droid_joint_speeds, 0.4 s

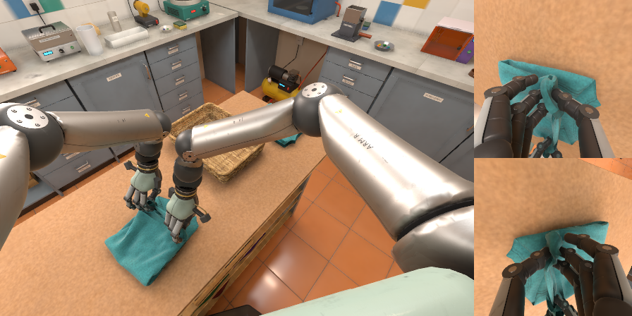R joints 84 6 -112 84 -53 15 37, 436 88 59, -26 28 -92, -62 68 39, 3, tips 0 -11 144, 23 26 145, 0 10 148, -23 1 147. L joints 91 3 -135 60 -74 27 -84, 550 192 58, -27 29 -92, 61 -68 -39, 2, tips 0 6 144, 23 -32 146, 0 -13 150, -23 1 146. Torso joints 797. Base. Camera 132 -18 720, 63 -15 -76, -23 -97 0

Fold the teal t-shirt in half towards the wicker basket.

[-0.01, 0.00, -0.01, -0.02, 0.01, 0.00, -0.02, 1.00, 0.000, 0.000, 0.000, 0.000, 0.000, 0.000, 0.000, 0.000, 0.000, 0.000, 0.000, 0.000, -0.03, -0.03, -0.02, -0.05, 0.00, 0.02, -0.01, 1.00, 0.000, 0.000, 0.000, 0.000, 0.000, 0.000, 0.000, 0.000, 0.000, 0.000, 0.000, 0.000, 0.000, 0.000, 0.000, 0.000]
